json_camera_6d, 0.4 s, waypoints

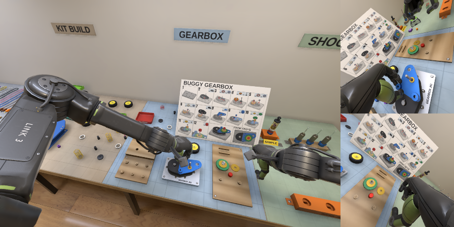R 316 198 556, 1 76 65, 21 -63 75, 28, tips 16 17 107, 16 77 107, 6 43 74, -10 40 66, -21 39 59. L 53 192 634, 1 76 65, -77 42 -48, 15, tips 15 -32 124, 24 -61 126, 6 -62 126, -10 -40 66, -21 -39 60. Base. Camera 624, 0 -76 -65
{"right": {"position": [0.316, 0.198, 0.556], "rotation": [-0.978, -0.132, 0.165, 0.211, -0.632, 0.745], "gripper": 0.028, "thumb": [0.016, 0.017, 0.107], "index": [0.016, 0.077, 0.107], "middle": [0.006, 0.043, 0.074], "ring": [-0.010, 0.040, 0.066], "little": [-0.021, 0.039, 0.059]}, "left": {"position": [0.053, 0.192, 0.634], "rotation": [0.639, 0.490, -0.593, -0.769, 0.422, -0.480], "gripper": 0.015, "thumb": [0.015, -0.032, 0.124], "index": [0.024, -0.061, 0.126], "middle": [0.006, -0.062, 0.126], "ring": [-0.010, -0.040, 0.066], "little": [-0.021, -0.039, 0.060]}, "base": [0.000, 0.000, 0.000]}

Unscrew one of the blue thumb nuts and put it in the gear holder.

{"right": {"position": [0.317, 0.198, 0.556], "rotation": [-0.978, -0.132, 0.164, 0.211, -0.633, 0.745], "gripper": 0.028, "thumb": [0.015, 0.017, 0.106], "index": [0.016, 0.077, 0.107], "middle": [0.006, 0.043, 0.074], "ring": [-0.010, 0.040, 0.066], "little": [-0.021, 0.039, 0.059]}, "left": {"position": [0.052, 0.193, 0.635], "rotation": [0.762, 0.410, -0.501, -0.647, 0.500, -0.576], "gripper": 0.000, "thumb": [0.016, -0.045, 0.120], "index": [0.023, -0.053, 0.123], "middle": [0.006, -0.055, 0.122], "ring": [-0.010, -0.040, 0.063], "little": [-0.020, -0.039, 0.057]}, "base": [0.000, 0.000, 0.000]}
